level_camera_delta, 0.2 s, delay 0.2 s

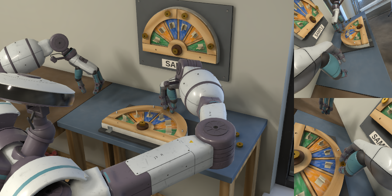R 57 845 1461, -2 100 1, -44 -2 90, 19, tips 21 37 153, 34 76 154, 8 77 154. L -302 806 1585, 0 100 1, -99 0 10, 32, tips 22 -32 154, 34 -84 155, 9 -84 155. Camera 1755, -2 48 88, 100 5 0

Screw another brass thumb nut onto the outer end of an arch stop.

R500501500500500500508t500497500i500504500m500504500 L500500500500500500501t500500500i500501501
